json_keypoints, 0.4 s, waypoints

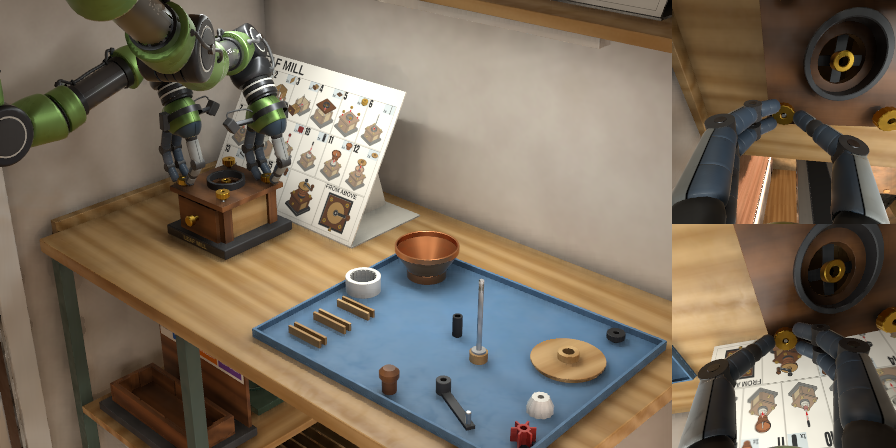R 608 64 120, 0 3 -100, 11 99 3, 20, tips 0 -18 143, 12 18 146, -12 20 146. L 497 175 124, 1 8 -100, -9 -99 -8, 16, tips 0 19 144, 12 -13 145, -12 -15 147. Base. Camera -572 -1283 880, 64 63 -44, 70 -72 -3
{"right": {"points": [607.2, 60.7, 239.9, 605.7, 44.4, 119.3, 610.0, 84.3, 120.6], "thumb": [0.0, -18.1, 143.3], "index": [11.5, 18.1, 145.5], "middle": [-11.5, 20.2, 146.0]}, "left": {"points": [495.5, 165.1, 243.8, 494.9, 156.9, 122.8, 498.3, 192.3, 125.6], "thumb": [0.0, 18.9, 144.5], "index": [11.5, -12.8, 145.4], "middle": [-11.5, -14.8, 146.9]}, "base": [0.0, 0.0, 0.000]}

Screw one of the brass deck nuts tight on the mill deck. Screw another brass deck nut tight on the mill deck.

{"right": {"points": [607.9, 60.9, 239.2, 606.4, 45.1, 118.7, 610.5, 83.8, 119.9], "thumb": [0.0, -18.7, 143.2], "index": [11.5, 16.2, 144.9], "middle": [-11.5, 19.8, 145.9]}, "left": {"points": [498.7, 170.7, 240.0, 502.0, 157.1, 119.3, 491.9, 192.8, 120.8], "thumb": [0.0, 15.6, 145.5], "index": [11.5, -17.5, 146.7], "middle": [-11.5, -15.8, 147.0]}}
